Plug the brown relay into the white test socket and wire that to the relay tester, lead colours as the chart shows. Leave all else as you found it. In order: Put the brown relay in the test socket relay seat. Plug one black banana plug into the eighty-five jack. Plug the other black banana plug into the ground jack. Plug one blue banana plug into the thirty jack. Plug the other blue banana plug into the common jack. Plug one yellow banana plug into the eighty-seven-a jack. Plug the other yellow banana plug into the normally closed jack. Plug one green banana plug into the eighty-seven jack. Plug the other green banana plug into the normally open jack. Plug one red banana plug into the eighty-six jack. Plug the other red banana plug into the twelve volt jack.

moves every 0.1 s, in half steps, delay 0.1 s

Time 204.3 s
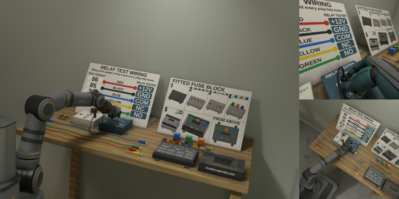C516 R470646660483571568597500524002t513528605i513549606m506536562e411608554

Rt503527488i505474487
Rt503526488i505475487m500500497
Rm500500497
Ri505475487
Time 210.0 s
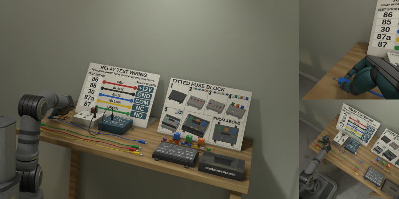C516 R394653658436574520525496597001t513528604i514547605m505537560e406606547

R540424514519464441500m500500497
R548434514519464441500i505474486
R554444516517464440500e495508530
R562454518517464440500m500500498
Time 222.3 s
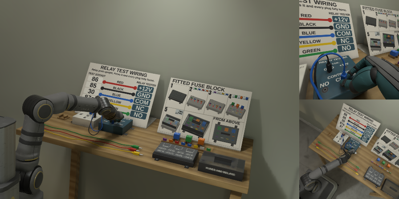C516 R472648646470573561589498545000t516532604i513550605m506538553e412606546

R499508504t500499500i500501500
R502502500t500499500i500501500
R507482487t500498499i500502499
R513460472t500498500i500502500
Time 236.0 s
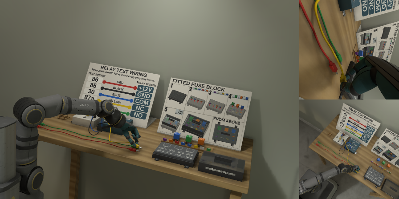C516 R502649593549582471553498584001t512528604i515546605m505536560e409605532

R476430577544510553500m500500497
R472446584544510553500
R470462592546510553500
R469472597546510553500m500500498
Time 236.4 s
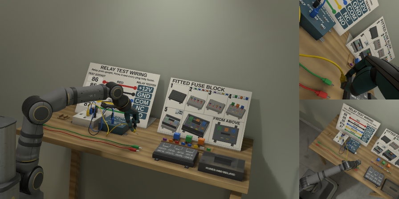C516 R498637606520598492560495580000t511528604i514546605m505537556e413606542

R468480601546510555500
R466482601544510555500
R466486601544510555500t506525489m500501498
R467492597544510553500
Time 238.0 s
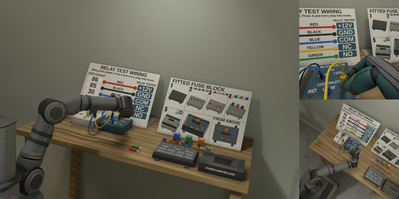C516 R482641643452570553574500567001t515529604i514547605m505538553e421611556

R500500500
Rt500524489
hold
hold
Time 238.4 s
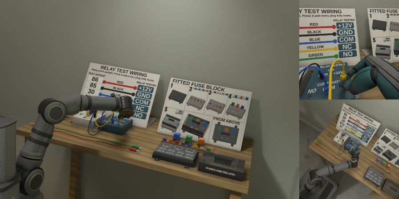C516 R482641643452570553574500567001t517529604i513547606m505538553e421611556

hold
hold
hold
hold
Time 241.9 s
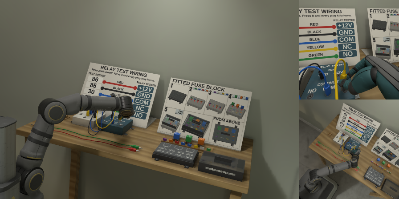C516 R482641643452570553574500567000t519529604i513547605m505538553e421611556

hold
hold
Rt497524490i505475487
hold
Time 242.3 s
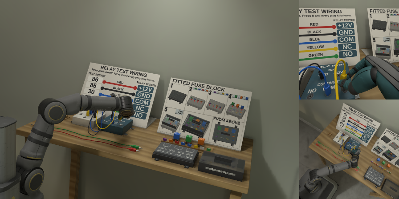C516 R482641643452570553574500567000t518529604i514547605m505538553e421611556

hold
hold
hold
hold
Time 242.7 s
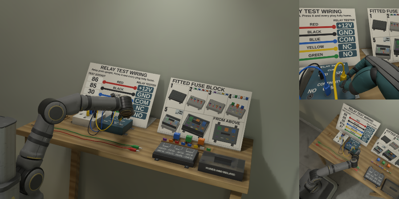C516 R482641643452570553574500567001t515529604i513547605m505538553e421611556

hold
hold
hold
hold
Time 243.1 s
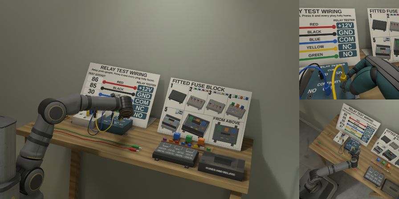C516 R482641643452570553574500567001t513529604i514547605m505538553e421611556

R502504500503500497500
R504508501503500495500
R504510501503500495500
R502510500
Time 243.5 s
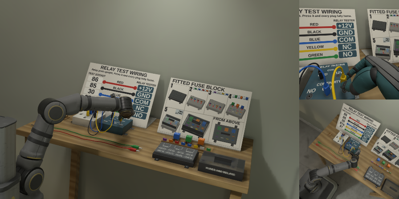C516 R483641643453570554574498567001t512529604i514547605m505538553e421611555

R502512500
R500514500
hold
hold
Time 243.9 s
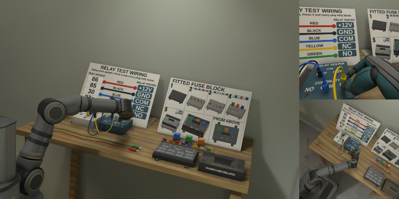C516 R483644643454571554574497567001t512529604i514547605m505538553e421611555

R501502502
hold
hold
hold
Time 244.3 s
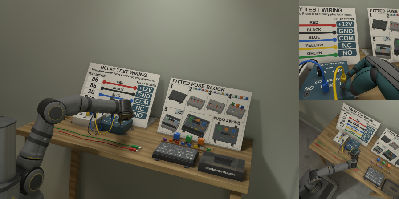C516 R483644643454571554574497567001t512529604i514547605m505538553e421611555

R500512500
R500522500
R500530502
R501530502t504525489
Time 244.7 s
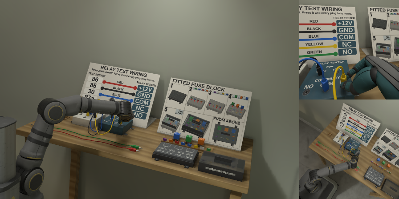C516 R483646643454570554574497567001t513529604i514547605m505538553e421611555

R501526502e498502510
hold
R500514502
hold
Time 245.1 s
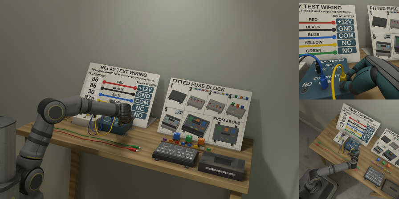C516 R483648643454570555574496567001t515529604i514547605m505538553e421611556

hold
R500512502t500522490i504477488
R500508502t500510497i502489496
R500506502t500499500i500501500
R502502500
R511486490t499498500i499501500
R519462476t500498500i500501500
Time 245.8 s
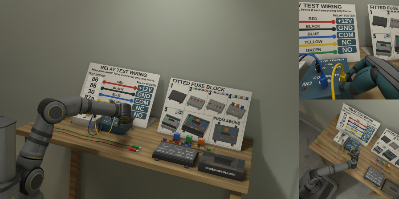C516 R483648643454571554574497567004t515527604i514549606m505538553e421611556

R518428463500496500500t500497500i500503500
R503400457500492500500t499493500i499509499m500500502
R474384463500486500500t499495500m500499506
R444386469498484500500t498497500m500499504
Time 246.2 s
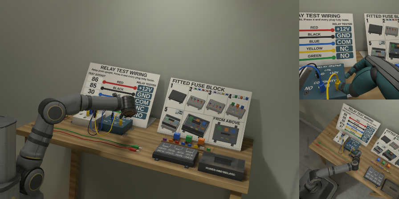C516 R485635637453571553572497569011t514522604i514554605m505537554e422610555

R407418485498482501500
R379454498498482501500m500499503
R359486510500482502500
R351500516500482500500m500499503
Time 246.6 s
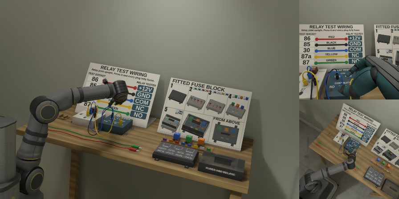C516 R468622634448571547565498576014t513520604i513558605m505536559e416607548

R351506518500482500500m500500502
R351508518498482501500
R351508518498482501500m500501501
R351508518498482501500m500501501
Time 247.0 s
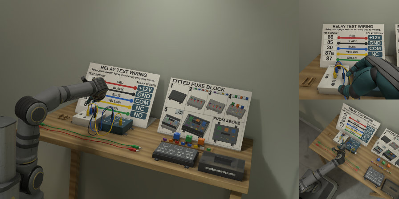C516 R442623637443571541557498582014t513520604i513558605m505535561e409605535

R351508516498482500500
R351510516498482500500
R355518517500482502500
R364534517500482502500
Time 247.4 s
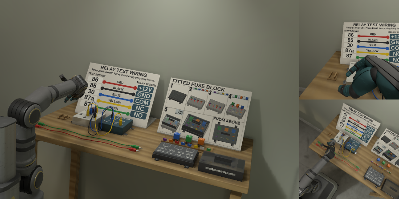C516 R416625639439572534548499588014t513520604i513558605m505536562e406605528

R385562514500482502500
R411590510498482501500
R443610506498484501500
R464618503498484500500
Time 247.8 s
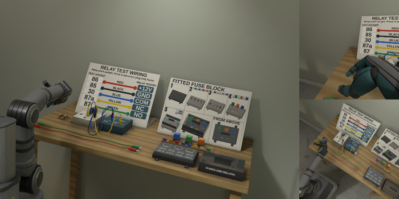C516 R396636641435571527538500592014t513520604i513558605m505536562e405606526

R481602501500488500500
R489578501500492500500
R496546501
hold
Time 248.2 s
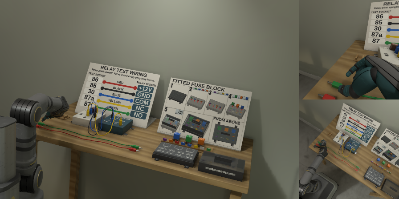C516 R392653641433571522532500595014t513520604i513558605m505536562e406605529

hold
hold
hold
R486506507t500505500i500497500
R472512512
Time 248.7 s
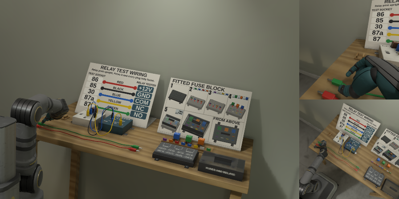C516 R392654641433571522532500595014t513521604i513558605m505536562e406605530

R467522514i500497500
R477524511t500504500i500496500
R488520507t500504500
Rt500504500i500496500
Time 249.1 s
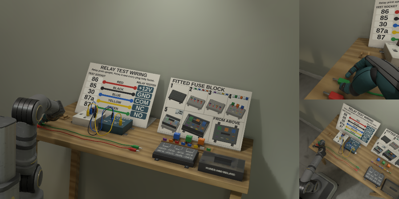C516 R387658643433571522531500595006t513526604i513554605m505536562e406605532

Rt500504500i500496500
R502496500500498500500t500504500i500496500
R504478501501496494500t499500500i500499500
R508456502502494486500t500509497i501491497m500500499
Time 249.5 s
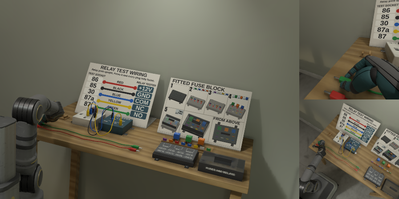C516 R386659643433571522531500595002t513529605i513551606m505536562e406605533

R513432505505486472500t502519492i503482492m500500497
R521418507507480458500t504526488i505476488
R526410511509474447500t503524488m500500497
R531408510509474442500t503524489m500500497
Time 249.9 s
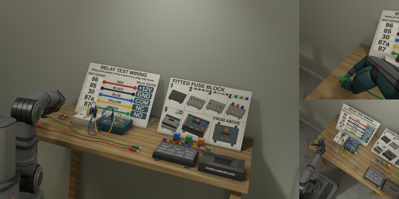C516 R389647644445582519522492597000t513531604i513550605m505536560e406605532

R536412511509474440500
R544418513509472440500m500500497
R554430516510472438500
R562442518510472438500
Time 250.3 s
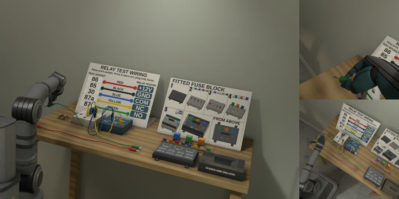C516 R396633646475595517500482598000t513531604i513550605m505537556e405605534

R570454518511472441500m500500498
R578464520511472441500
R583472521511472441500
R588476520510472438500m500501499
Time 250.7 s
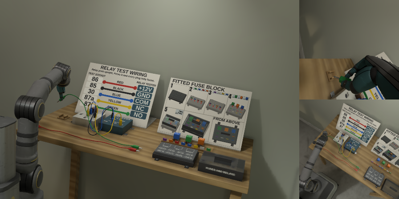C516 R409625649507597522477480595000t513531604i513550605m506537554e406605540

R588478520510472438500
R586486520509472440500
R576514519509474442500
R563542518509476447500
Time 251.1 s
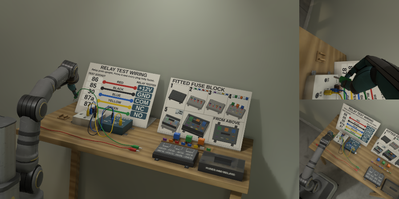C516 R425622653537588531455488588000t513531604i513550605m506538553e407606543

R542572513507480456500
R524586510506484467500
R513586505504488474500
R507572504503490482500
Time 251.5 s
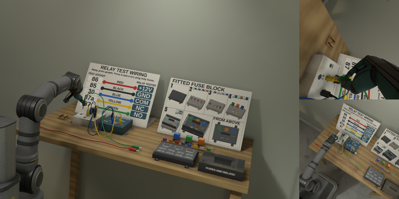C516 R433633656553574540443497582000t513531604i513550605m506538553e407605542

R503544503501494488500
R502520500
hold
hold
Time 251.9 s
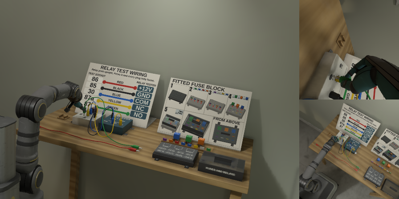C516 R434641657557570543440501580000t513531604i513550605m506538553e407605541

hold
R503506503513500497500
R506510501524500494500
R506514500524500494500t504524488m500500499
R504512499
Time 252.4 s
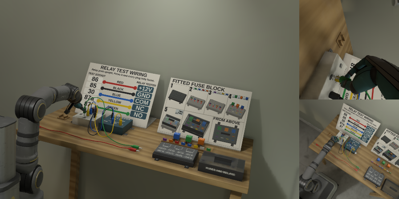C516 R434641657558566547440497580000t513531604i513550605m506538553e407605539

R504514501
R502514500
R502512500
hold
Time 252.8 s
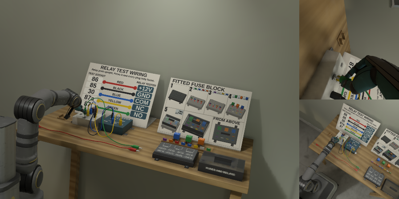C516 R434643657559562551440492579000t513532604i513550605m506538552e407605537

hold
hold
R501502502
R501498502
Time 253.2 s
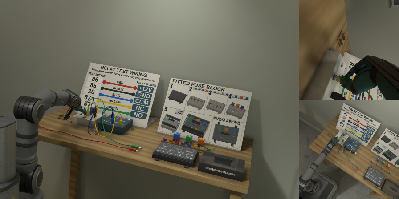C516 R434643657559562551440492579000t512532603i513550605m506538552e407605537

R503492503
R502488500
R502488500
hold
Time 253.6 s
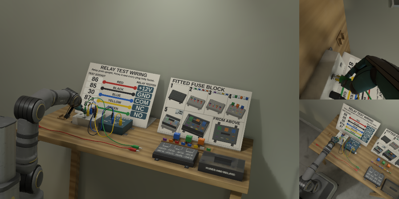C516 R434642657559563551440493579000t513532604i513550605m506538552e407605537

hold
hold
R502500500494500500500
R502502499489500501500
R502504499489500501500
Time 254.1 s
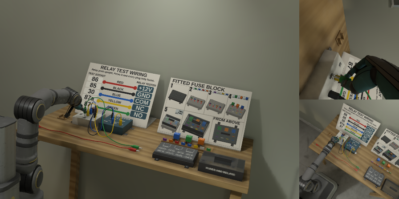C516 R434641657559563550440493579000t513532604i513550605m506538552e406605538

R502508499
R502512500
R500516500
hold
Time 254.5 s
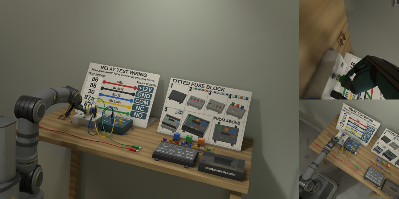C516 R435643656559566547440497580000t513532604i513550605m506538552e407605539

hold
hold
hold
R502512500
